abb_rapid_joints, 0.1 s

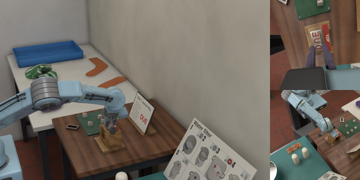R joints 52 54 60 94 -38 66 -100, 587 -67 123, 0 47 -88, 100 -3 -1, 18. Torso joints 521. Base. Camera 96 -1497 991, 36 83 -42, 91 -41 -1
MoveAbsJ [51.6,54.3,59.9,93.6,-38.2,66.0,-99.5], vmax, fine, tool0;
g_MoveTo 18.2;
Set_torso [521.5];
Set_base [0.0,0.0,0.0];

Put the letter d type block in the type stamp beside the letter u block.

MoveAbsJ [51.5,54.7,59.6,93.9,-38.3,65.2,-99.2], vmax, fine, tool0;
g_MoveTo 9.8;
Set_base [0.0,-0.2,0.0];
